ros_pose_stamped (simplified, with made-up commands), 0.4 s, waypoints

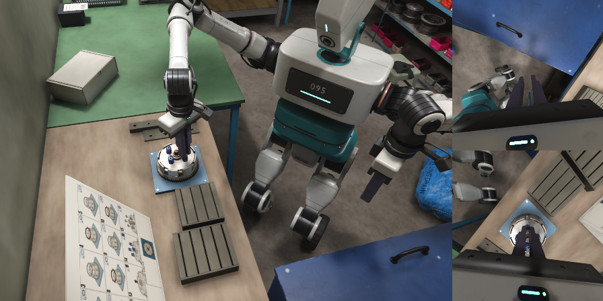R 482 -261 108, 0 1 -100, 99 -13 0, 9. L 400 249 206, 0 0 -100, 99 -17 0, 20. Base. Camera 989 171 855, -58 -33 -74, -54 84 5
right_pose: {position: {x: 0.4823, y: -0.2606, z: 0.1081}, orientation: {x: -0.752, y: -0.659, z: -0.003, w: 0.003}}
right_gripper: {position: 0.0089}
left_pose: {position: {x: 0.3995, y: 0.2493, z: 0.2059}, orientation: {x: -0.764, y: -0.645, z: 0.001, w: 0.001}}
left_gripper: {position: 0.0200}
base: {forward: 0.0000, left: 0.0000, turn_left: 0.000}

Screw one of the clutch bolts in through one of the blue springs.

right_pose: {position: {x: 0.4827, y: -0.2614, z: 0.1081}, orientation: {x: -0.870, y: -0.493, z: 0.001, w: 0.002}}
right_gripper: {position: 0.0239}
left_pose: {position: {x: 0.3996, y: 0.2489, z: 0.2061}, orientation: {x: -0.764, y: -0.645, z: 0.001, w: 0.001}}
base: {forward: 0.0001, left: 0.0000, turn_left: 0.000}
